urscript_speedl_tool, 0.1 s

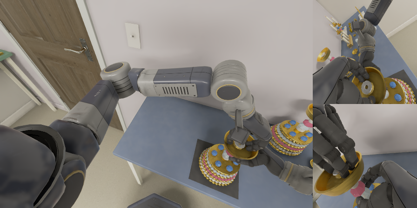R 262 480 182, -91 41 10, 11 0 99, 22, tips 16 28 123, 24 63 125, 7 67 124, -10 43 56, -22 42 51. L 253 397 179, -1 100 1, -97 -1 26, 38, tips 15 -20 125, 23 -73 125, 7 -73 125, -9 -40 65, -21 -38 58. Base. Camera 628, 0 76 65, 100 0 0

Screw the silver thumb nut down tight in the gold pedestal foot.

speedl(in_tool([0.000, 0.000, 0.000, 0.00, 0.00, 0.00]), a=5) # right
rq_move(238) # right
set_thumb([0.000, 0.000, 0.000]) # right
set_index([0.000, 0.000, 0.000]) # right
set_middle([0.000, 0.000, 0.000]) # right
set_ring([0.000, 0.000, 0.000]) # right
set_little([0.000, 0.000, 0.000]) # right
speedl(in_tool([0.000, -0.006, -0.003, 0.04, 0.04, -1.80]), a=5) # left
rq_move(156) # left
set_thumb([0.000, 0.000, 0.000]) # left
set_index([0.000, 0.000, 0.000]) # left
set_middle([0.000, 0.000, 0.000]) # left
set_ring([0.000, 0.002, 0.010]) # left
set_little([0.000, 0.000, 0.000]) # left
set_base([0.000, 0.000, 0.00])
